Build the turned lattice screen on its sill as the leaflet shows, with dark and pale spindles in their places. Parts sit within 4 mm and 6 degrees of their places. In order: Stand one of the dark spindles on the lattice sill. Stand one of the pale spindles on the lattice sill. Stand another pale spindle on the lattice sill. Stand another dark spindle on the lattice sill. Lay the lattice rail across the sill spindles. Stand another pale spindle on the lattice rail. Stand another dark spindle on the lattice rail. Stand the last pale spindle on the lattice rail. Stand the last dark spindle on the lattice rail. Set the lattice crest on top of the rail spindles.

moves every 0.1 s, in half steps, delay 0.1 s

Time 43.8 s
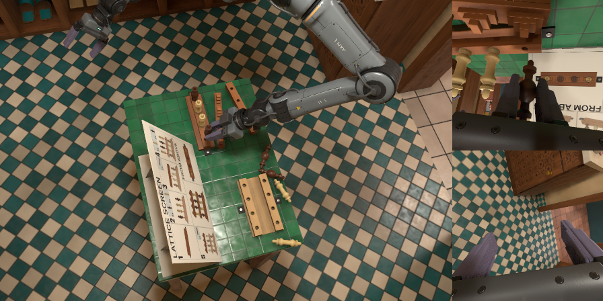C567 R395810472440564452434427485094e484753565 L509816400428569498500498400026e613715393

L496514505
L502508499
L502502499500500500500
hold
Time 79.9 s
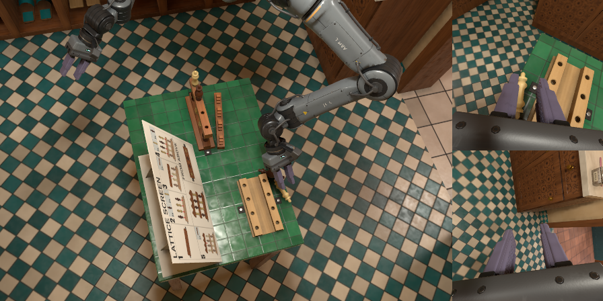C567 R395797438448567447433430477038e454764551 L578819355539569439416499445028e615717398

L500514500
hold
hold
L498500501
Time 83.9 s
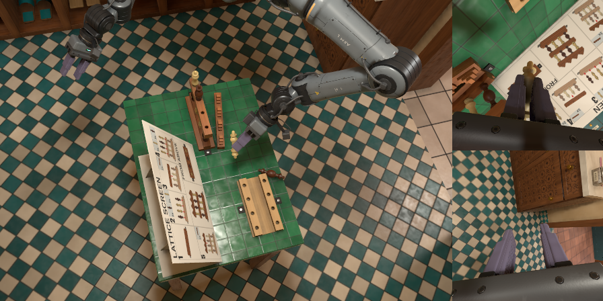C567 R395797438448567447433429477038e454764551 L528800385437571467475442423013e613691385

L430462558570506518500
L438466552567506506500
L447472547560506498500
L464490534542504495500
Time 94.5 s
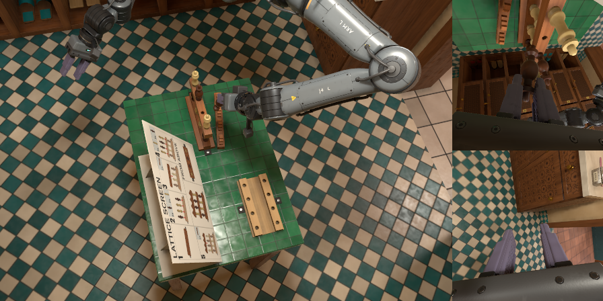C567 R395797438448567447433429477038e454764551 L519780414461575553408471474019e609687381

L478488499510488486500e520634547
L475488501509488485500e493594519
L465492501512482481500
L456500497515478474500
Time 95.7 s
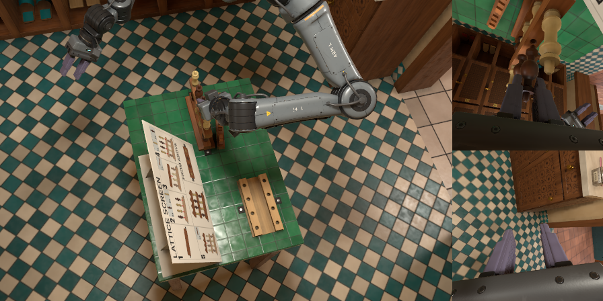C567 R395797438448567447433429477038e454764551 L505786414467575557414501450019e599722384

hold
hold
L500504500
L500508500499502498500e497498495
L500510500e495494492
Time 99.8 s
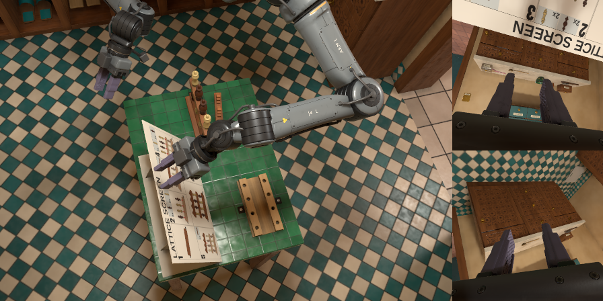C567 R432777409465569437576482438042e408752512 L479753337430565471539501408039e599714379

R561500476524442542500
R558498476522440543500
R558498480522440543500
R562500485519442542500
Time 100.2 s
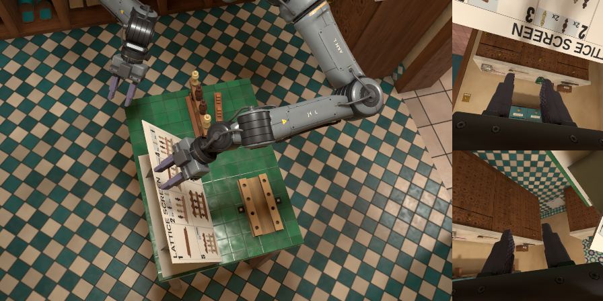C567 R445777404471570435596520479042e407749504 L478753337429565471539500408039e599715379

R560500486517442543500
R559500489517440543500
R562500494517440543500
R562500497517440543500
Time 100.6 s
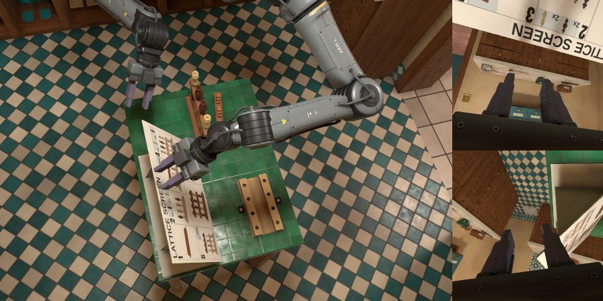C567 R458777401477570433582551526042e408748498 L478754337429565471539500408039e599715379

R560498498516440544500
R562500501514440545500
R561500504512440546500
R561500507511440545500
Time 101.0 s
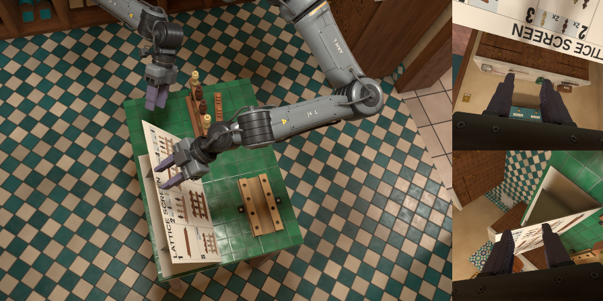C567 R472777401484572432538568562042e411748492 L479754337429565471539500408039e599715379

R563500510511440545500
R564502512510440546500
R565500514509440544500
R563500515509440544500
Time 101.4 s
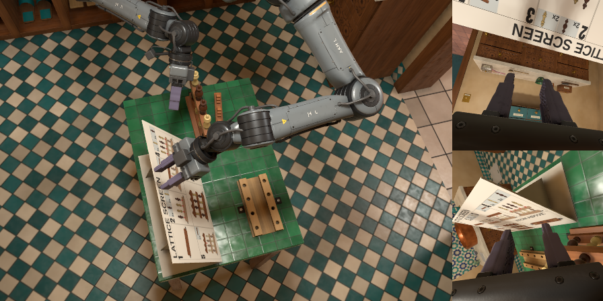C567 R486777403490572431481566572042e415748487 L479754337430565471539500408039e599715379

R564502519507440545500
R565500521505440546500
R565500521504440545500
R566500523504440545500
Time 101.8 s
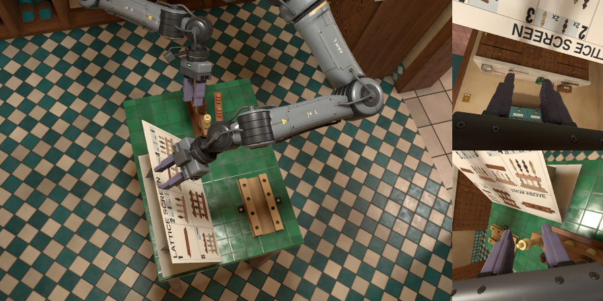C567 R501777408496573432429546553042e423750482 L478754337429565471539500408039e599715379

R565500525502440546500
R564500527501440544500
R557504524502444541500
R550514521501454535500
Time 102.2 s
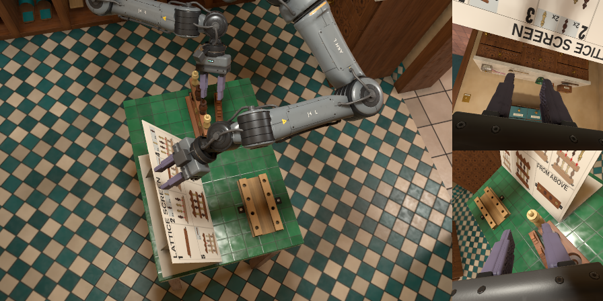C567 R515777413502574432402515514042e432752478 L479754337430565471539500408039e599715379

R536542513499468522500
R518574506500484512500
R504598502500494504500e486446443
R501610502e497448446
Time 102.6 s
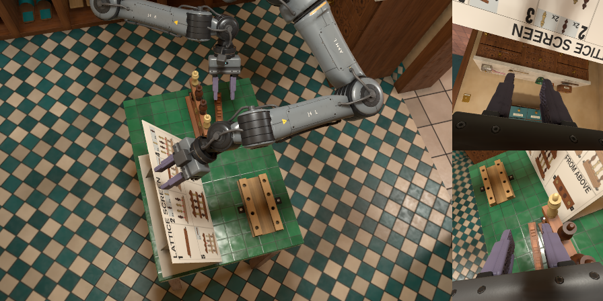C567 R521790416504574433400500493042e432743468 L478754337429565471539500408039e599715379

R498612501
R499602498
R499570498
R498538501
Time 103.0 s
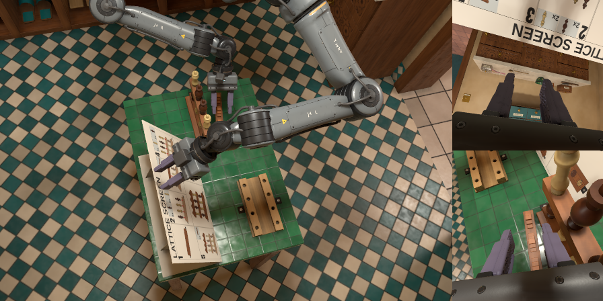C567 R521813415505574433400500493042e437737459 L479754337430565471539500408039e599715379

R499516503
hold
hold
R500498500
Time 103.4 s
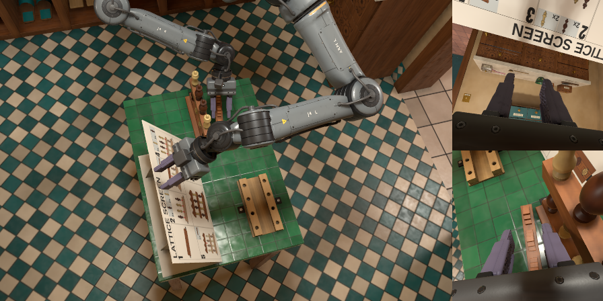C567 R521816416505574433400500493042e437737459 L479754337429565471538500408039e599715379

hold
hold
R500488500
R500470500
R500442500
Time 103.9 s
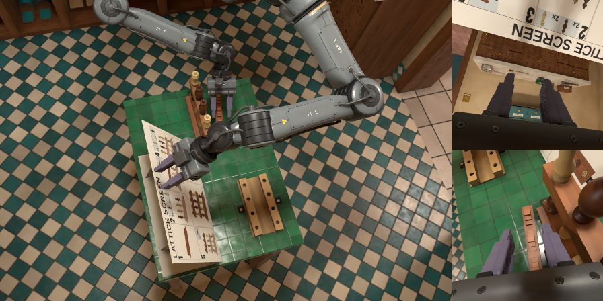C567 R521813416505574433400500493042e436737460 L479754337429565471538500408039e599715379

R500420500
R500426500500506496500
R500444500500514488500
R499468503501528476500
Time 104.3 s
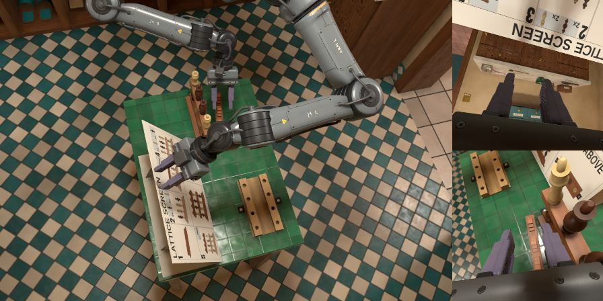C567 R521797416505574433400505498042e431741466 L479754337429565471538500408039e599715379

R499488503502542461500
R499496503502552454500
R500498504502554450500
R501500506501556448500
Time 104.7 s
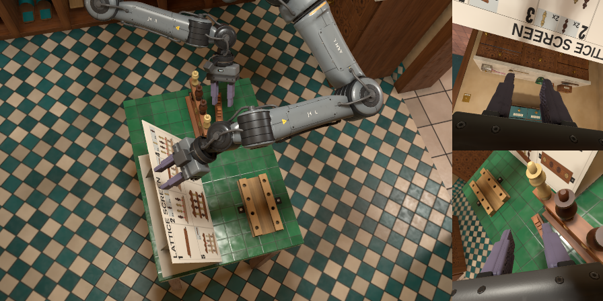C567 R521795417505574433413537534042e430743469 L479754337429565471538500408039e599715379

R498500504502556450500
R499498503503556448500
R500500504502556447500
R500500504502556447500
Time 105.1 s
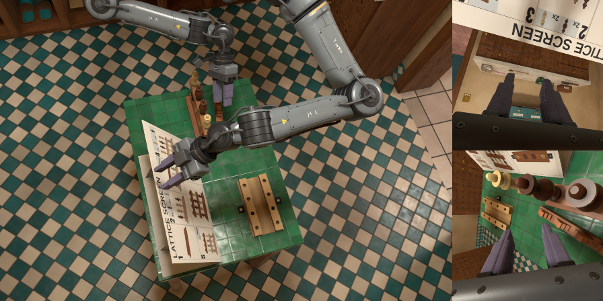C567 R521795418505573432457563564042e430744470 L479754337429565471538500408039e599715379

R500498504503554448500
R499498506503554448500
R499498506501556448500
R500498504501556448500
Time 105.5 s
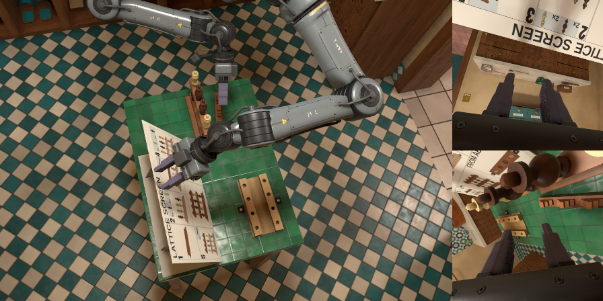C567 R521795419505572431515568572042e431745470 L479754337429565471538500408039e599715379

R499498503502554447500
R500500504502554447500e516516511
R499500506503554448500
R500498504503554448500
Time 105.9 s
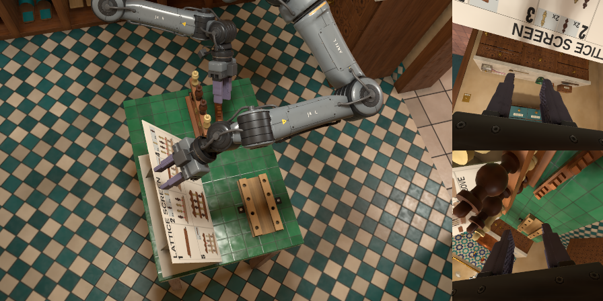C567 R521795420505572430567549556042e434748472 L479754337429565471538500408039e599715379

R499498503502556447500
R499500503502554447500
R500498504502554447500
R499498506502554447500
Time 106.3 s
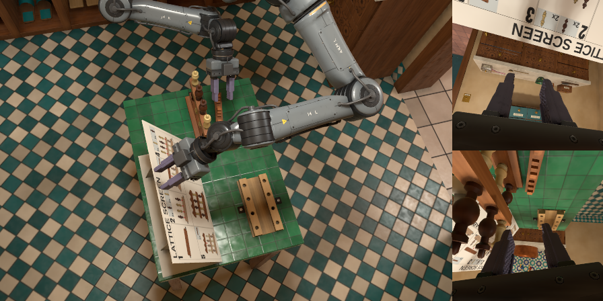C567 R521794421505571430597512520042e438752475 L479754337429565471538500408039e599715379

R501498502502554447500
R499500503502554447500
R500500504502554447500e524528542
R499500506502554447500
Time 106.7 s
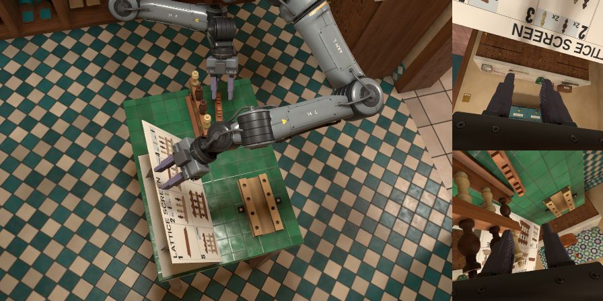C567 R521794422505571429593471478042e443758484 L479754337429565471538500408039e599715379

R499498503502552447500
R500498504501552445500e540540591
R500498504501554445500e559544621
R500500507502554447500e559530610
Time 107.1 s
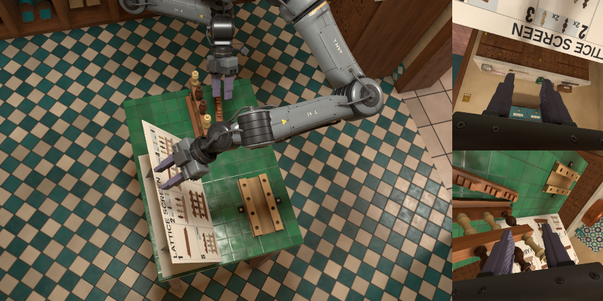C567 R521794422505570428557439445042e452767504 L478754337429565471538500408039e599715379

R499500506502552447500
R498498504501552445500
R499498503501552445500
R501498506501552445500e525502541
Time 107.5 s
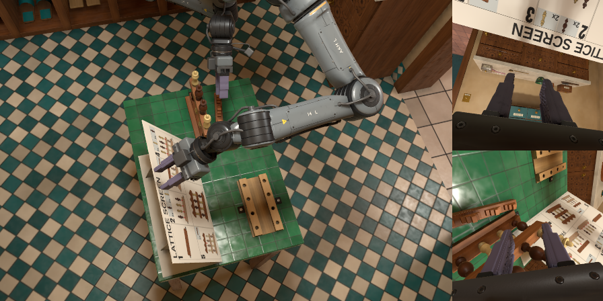C567 R520794424505569428502428431042e460769518 L478754337429565471538500408039e599715379

R500498504501552445500
R499498503503552444500
R500498504503552444500e528498537
R500498504503554444500
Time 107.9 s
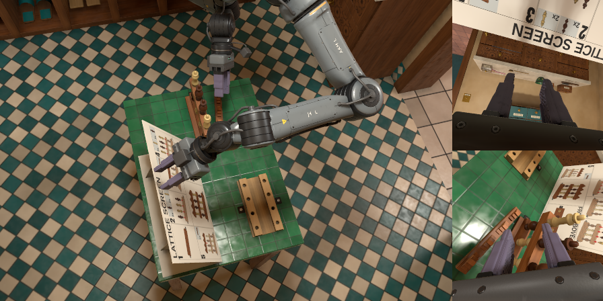C567 R521793425505568427445441441042e466768526 L479754337429565471538500408039e599715379

R499498506503552444500
R500498504502552442500e522494536
R499500506501552445500
R500502504502548450500
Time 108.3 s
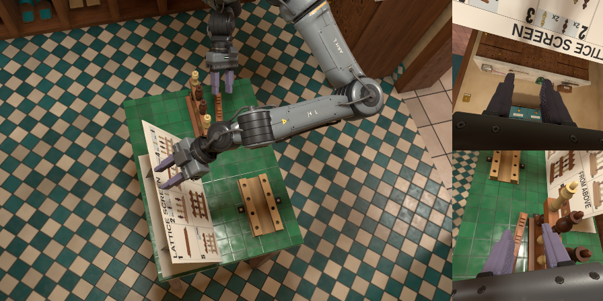C567 R520793426505567426408475471042e473767535 L478754337429565471538500408039e599715379

R500510504502540454500
R499534503502528468500e497496518
R498562501501516483500e489500512
R499582498e508494524
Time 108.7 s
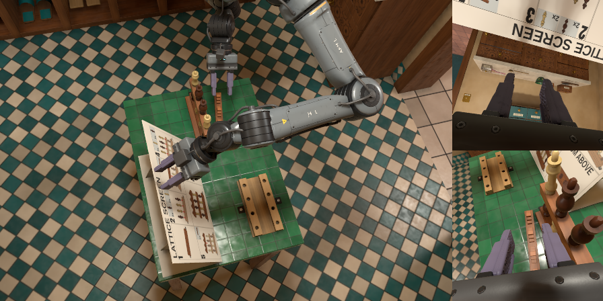C567 R520800426505567426400499493042e474766539 L478754337429565471538500408039e599715379

R500588500e529488531
R502564503e527488521
R501536502e516492511
hold
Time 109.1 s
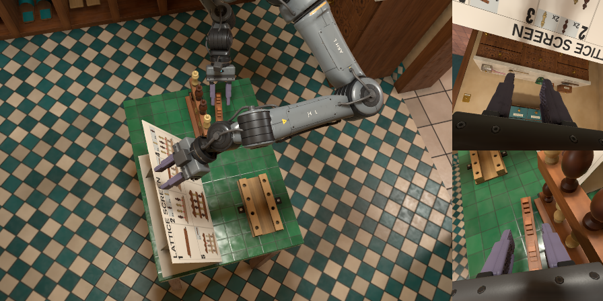C567 R520815426505567426400500493042e479763544 L479753337429565471538500408039e599715379

R500504500
hold
hold
R500508500
R500520500e512496504
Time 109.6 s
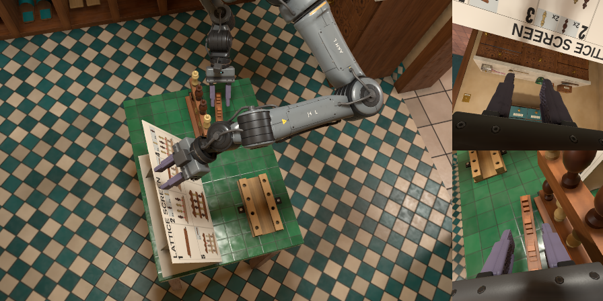C567 R520816426505567426400500493042e479763544 L479754337429565471539500408039e599715379

R499534498e522492505
R500546500e525492503
R500548500e526492500
R501544502e525490499
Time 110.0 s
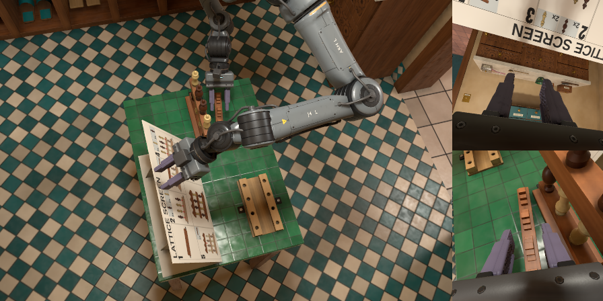C567 R520825426505567426400500493042e485762544 L479754337429565471539500408039e599715379

R501542502e526490496
R500540500e525492494
R500530500e520494495
R500516500e515496498
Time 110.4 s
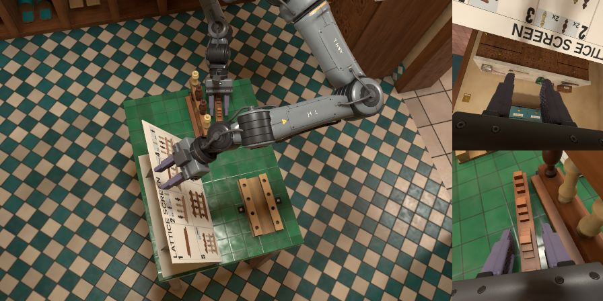C567 R520833426505567426400500493042e490760543 L479754337429565471539500408039e599715379

R501508502
hold
hold
R499498498499502498460
R499500498499502498460
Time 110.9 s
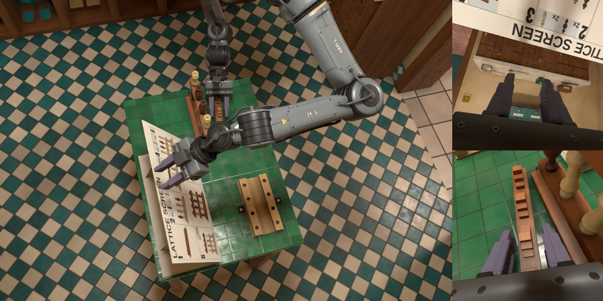C567 R521834426505567426400500493042e491760543 L479754337429565471538500408039e599715379

R500500500500500500460
hold
hold
R500500500500500500468
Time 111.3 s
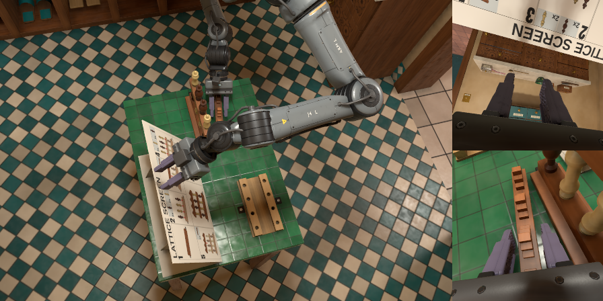C567 R521834426505567426400500493026e491760543 L479754337429565471538500408039e599715379

hold
hold
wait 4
Re489504497
Re470514493
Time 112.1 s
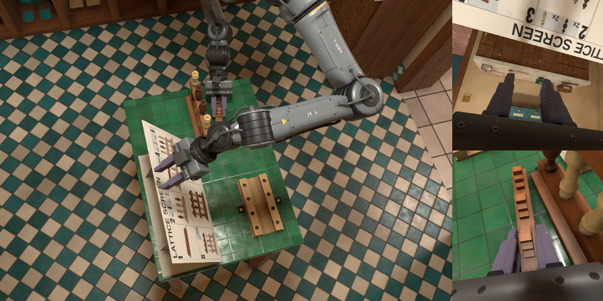C567 R521834426505567426400500493025e490760543 L479754337429565471538500408039e599715379

Re458518489 L500500500
Re456520485
R500498500e457516484
R503488501e470510490
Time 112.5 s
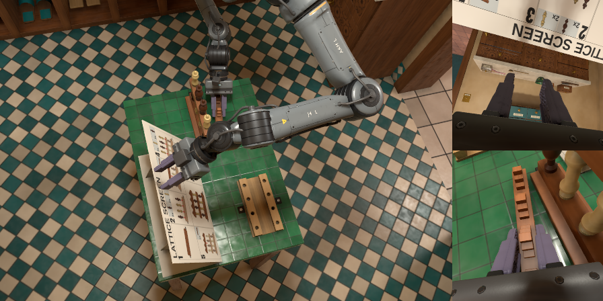C567 R521834426505567426400500493025e481764540 L479754337429565471539500408039e599715379

R506472501e484504501
R511446503e498498513
R515424505e510494520
R518412506e516492518
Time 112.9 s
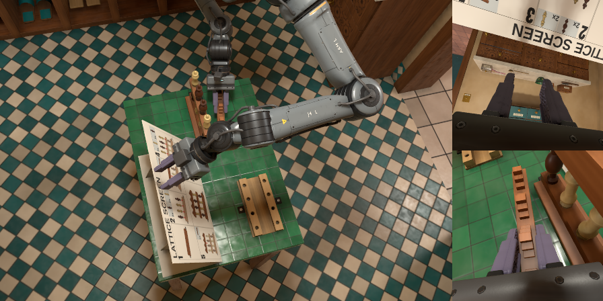C567 R523823427506567426400501493025e480764542 L479754337429565471538500408039e599715379

R517408504e519490516
R511402503498498501500e522490512
R500398500499496503500e517492508
R477398498499494503500e507498503
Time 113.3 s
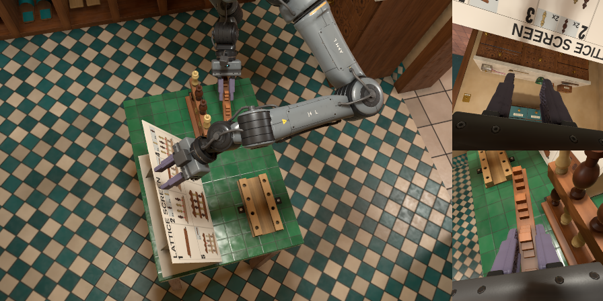C567 R525801428506567426400500491025e484762545 L479754337429565471538500408039e599715379

R455400492499490506500e493502500
R436410488497486507500e479508492
R427420484497484507500e473512486
R428436486500484507500e470514481
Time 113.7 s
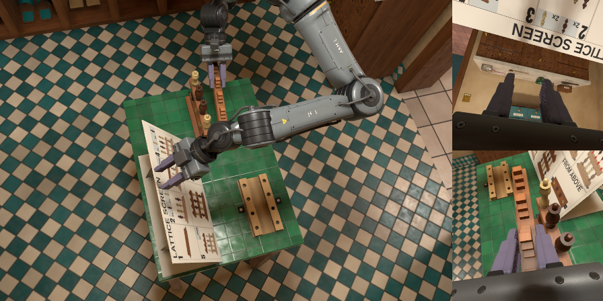C567 R512781425511566426402495481025e480763544 L479754337429565471538500408039e599715379

R440452490499486506500e458516474
R463482493498492504500e455512488
R481510495e466506502
R493516500
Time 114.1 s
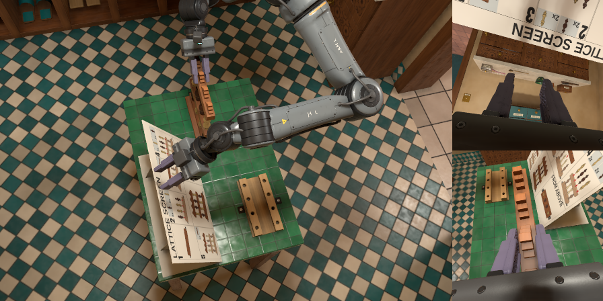C567 R503776424514566426404492475025e472766541 L478753337429565471538500408039e599714379

R497512499500500500500
hold
R500502500
hold
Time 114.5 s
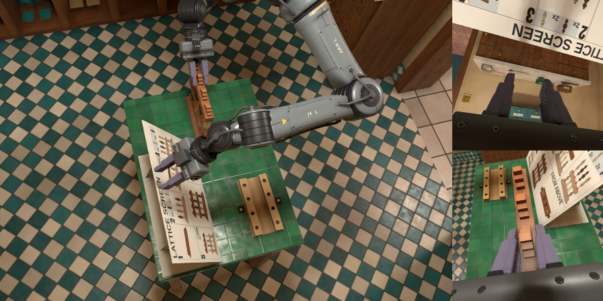C567 R502778424514566427404492474025e470766542 L479754337429565471539500408039e599715379

hold
R502504499
R502508499
R501510502500498500500
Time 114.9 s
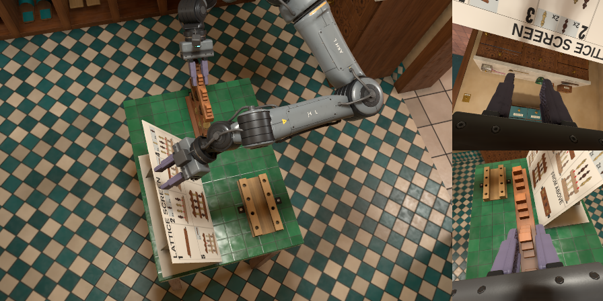C567 R502779424514566427404492475025e470766542 L479754337429565471538500408039e599715379

R501510502
R498508501
R500506500
R500504500
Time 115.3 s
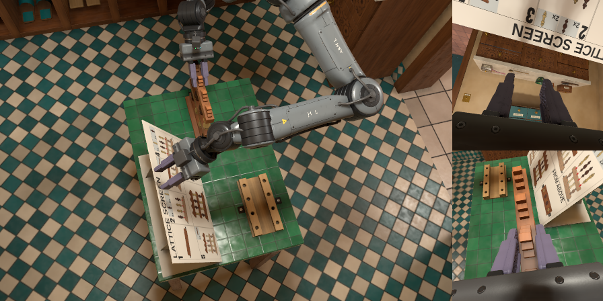C567 R502781424515566427404492474025e469766544 L479754337429565471538500408039e599715379

R500504500
R500506500
R500506500
R500506500
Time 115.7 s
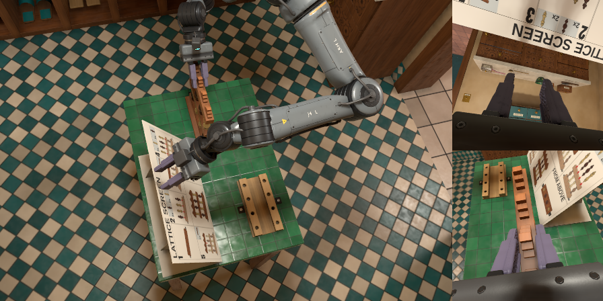C567 R502782424515566427404492474025e468766544 L479754337429565471538500408039e599715379

R500508500
R500508500
R500506500
R500504500
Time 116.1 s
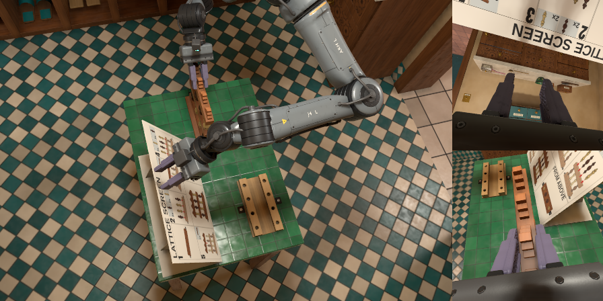C567 R502783424515566427404492474025e468766545 L479754337429565471538500408039e599715379

hold
hold
R500502500498500501513
hold
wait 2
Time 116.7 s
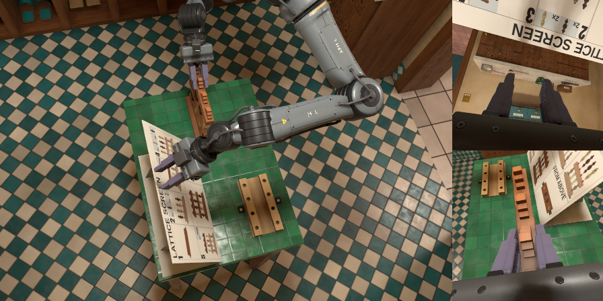C567 R502784424515567427404492474035e468766545 L479754337429565471538500408039e599715379

hold
hold
R500496500
R498492501
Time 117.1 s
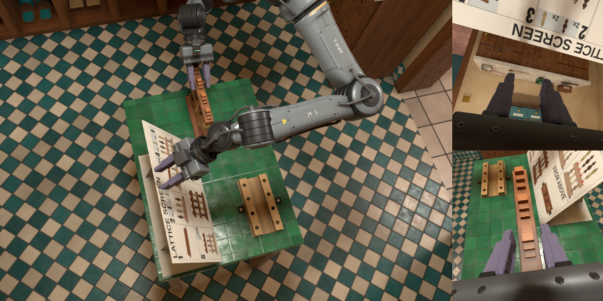C567 R502784424514566426404492474038e468766545 L479754337429565471538500408039e599715379

R499478506e501500494
R498458513e511500491
R498448515e523500488
R499464510e521500489
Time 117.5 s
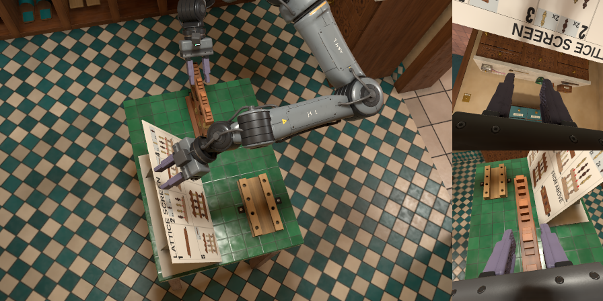C567 R502775426515566426404492474038e470766544 L479754337429565471538500408039e599715379

R500488504502500499500
hold
hold
hold
R499496498 L500496500
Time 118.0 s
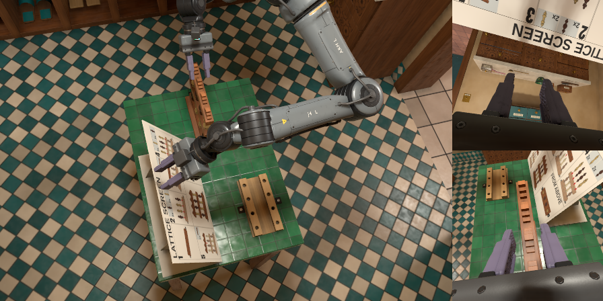C567 R502774427515566427404492474038e471766543 L479754337429565471538500408039e599715379

R499486498e500486500 L500486500e501488502
R500472500e498470501 L500472500e501472502
R500460500e502460499 L500460500e500460500
R500500500e497496502 L500500500e500498500
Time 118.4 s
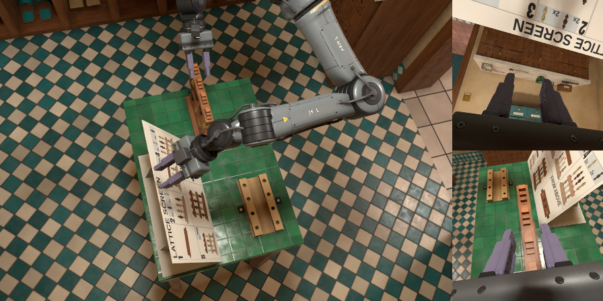C567 R502769427515566427404492474038e472760543 L479749337429565471539500408039e599709379

Re498518501 Le500518500
hold
hold
hold
